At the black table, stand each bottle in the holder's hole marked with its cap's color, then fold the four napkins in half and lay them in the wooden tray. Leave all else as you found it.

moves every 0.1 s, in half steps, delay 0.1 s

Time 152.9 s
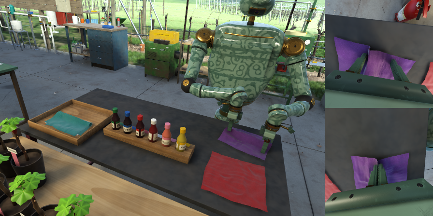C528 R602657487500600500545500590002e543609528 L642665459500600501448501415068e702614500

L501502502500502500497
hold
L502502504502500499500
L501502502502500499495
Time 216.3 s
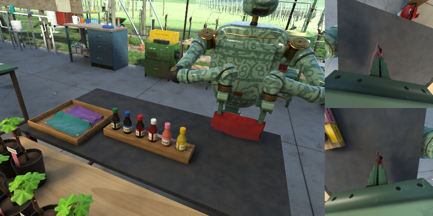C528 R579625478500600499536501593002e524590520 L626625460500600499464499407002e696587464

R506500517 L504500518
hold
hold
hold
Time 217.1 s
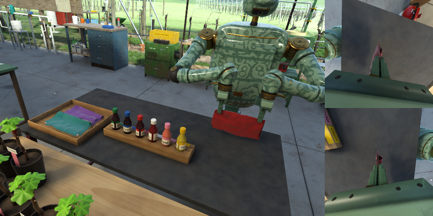C528 R580625481500600500535500594002e523590521 L627625463500600500464500407002e697587464

hold
hold
hold
hold
B500499500
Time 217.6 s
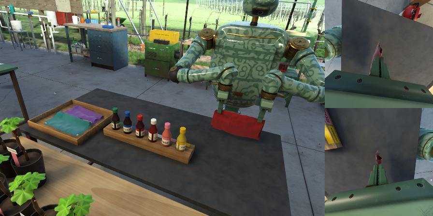C528 R580625481500600500535500594002e523590521 L627625463500600500464500407002e697587464

B500495499
B500489497
B501484496
R495498503499500498500 B501479495
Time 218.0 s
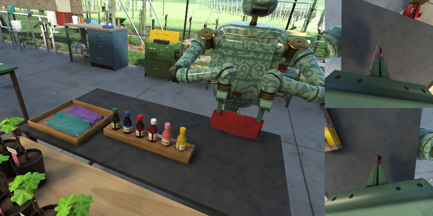C528 R578625482499600500536500593002e521590522 L625625464500600500464500407002e695587465

B501474494
B501470493
B502465491
B502460490
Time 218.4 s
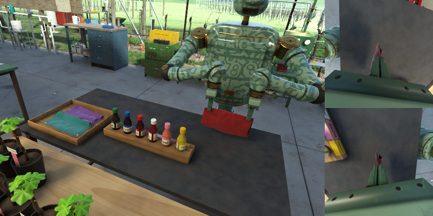C528 R566625486500600500537500593002e509590527 L612625467500600500462500407002e682587467

R498500501 B501456489
B501453489
B502449488
B502447487
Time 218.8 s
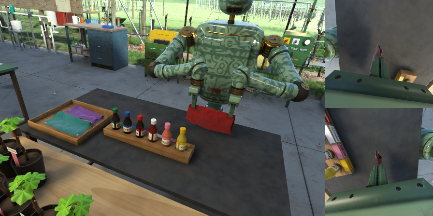C528 R545625494500600500540500591002e490590537 L590625473500600500459500409002e661587470

B502444486
B502442486
B502441486
B502439485
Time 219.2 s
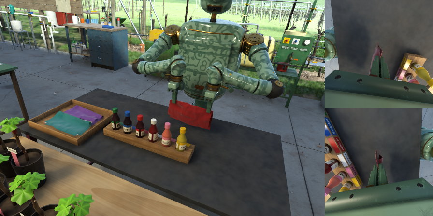C528 R518625505500600500544500590002e465590550 L563625482500600500455500411002e633587476

B502438485
B502437485
B502438485
B502438485
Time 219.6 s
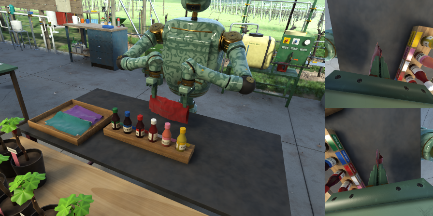C528 R489625518500600500548500588002e438590566 L533625494500600500451500413002e603587485

B502438485
B502439485
B502442485
B501444486
